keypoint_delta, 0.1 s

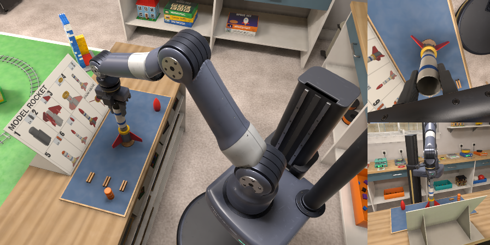R -246 756 643, 0 100 -1, 95 -1 -32, 34. Base. Camera 970, 0 79 61, 100 0 0

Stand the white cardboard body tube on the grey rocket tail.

R500503500505499499497499502 B500500500
